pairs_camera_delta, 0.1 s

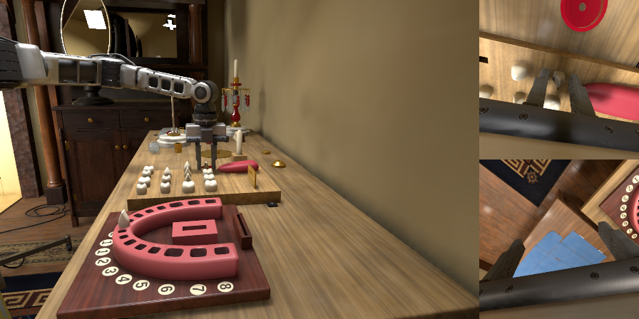R -327 -46 196, -1 97 26, 46 -23 86, 110. L -97 17 881, -1 97 26, 98 -3 17, 30. Base. Camera 298, 1 -97 -26

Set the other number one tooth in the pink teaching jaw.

R: position x=+0 y=+0 z=+0 | L: position x=+0 y=+4 z=+1 rotation rx=+0.0 ry=+0.1 rz=+0.0 | base forward=+0 left=+0 turn_left=+0.0
